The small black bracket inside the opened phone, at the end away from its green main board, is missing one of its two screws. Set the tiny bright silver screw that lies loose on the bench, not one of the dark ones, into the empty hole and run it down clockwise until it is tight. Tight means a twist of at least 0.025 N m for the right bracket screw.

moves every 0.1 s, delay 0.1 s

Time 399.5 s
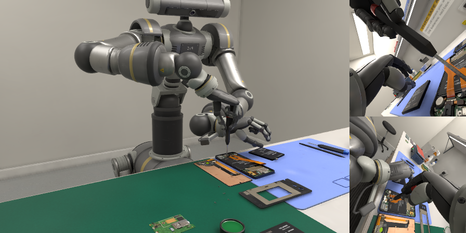C513 R533551436511599495598490518001t514532604i522547606m506545604r492536547l481535543e434504461 L561564441576557469453581534019t513476604i520445605m506445605r492466556l482468550e565549525

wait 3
Rt501511496m499496498
R499500501
hold
hold
R500499500
hold
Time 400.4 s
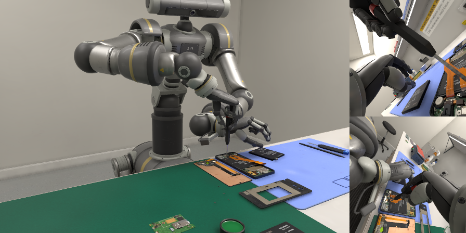C513 R533551436511599495598490518001t514532604i522547606m505545604r492536547l481535543e434504461 L561564441576557469453581534019t513476604i520445605m506445605r492466556l482468550e565549525

hold
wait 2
R500500499501500500500
R500500499502500500500
R500500499502500501500
R500500499502500501500
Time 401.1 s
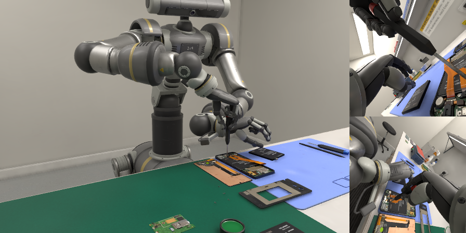C513 R533551436511599496598490518001t514532604i522547606m505545604r492536547l481535543e434504461 L561564441576557469453581534019t513476604i520445605m506445605r492466556l482468550e565549525

hold
R500500500501500500500
hold
hold
hold
